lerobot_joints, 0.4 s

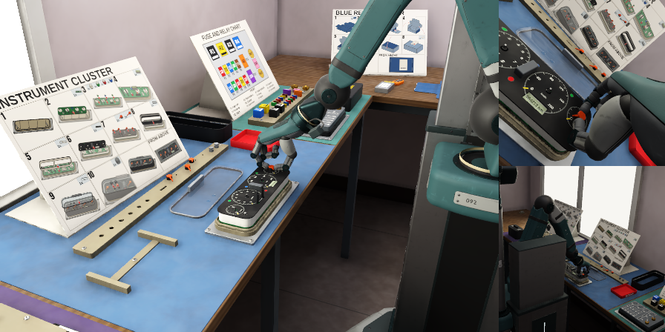R joints 86 16 137 -14 0, 107 -451 43, 0 -7 -100, 7 -100 7, 3, tips 18 34 106, 18 59 108, 7 45 63. Torso joints 506. Base. Camera 1002 -103 514, -82 -37 -43, -41 91 -1
{"j1.pos": 85.9, "j2.pos": 16.4, "j3.pos": 136.6, "j4.pos": -13.7, "j5.pos": -0.1, "grip.pos": 3, "thumb_x.pos": 17.8, "thumb_y.pos": 33.8, "thumb_z.pos": 106.0, "index_x.pos": 18.2, "index_y.pos": 59.1, "index_z.pos": 108.2, "middle_x.pos": 6.6, "middle_y.pos": 44.8, "middle_z.pos": 62.8, "t1.pos": 505.6, "forward.pos": 0.0, "left.pos": 0.0, "turn_left.pos": 0.0}

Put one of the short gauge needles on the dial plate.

{"j1.pos": 85.9, "j2.pos": 16.4, "j3.pos": 136.7, "j4.pos": -13.8, "j5.pos": 0.0, "grip.pos": 12, "thumb_x.pos": 17.8, "thumb_y.pos": 27.8, "thumb_z.pos": 107.0, "index_x.pos": 18.2, "index_y.pos": 64.0, "index_z.pos": 107.2, "middle_x.pos": 6.6, "middle_y.pos": 44.8, "middle_z.pos": 62.7, "t1.pos": 505.5, "forward.pos": 0.2, "left.pos": 0.0, "turn_left.pos": 0.0}
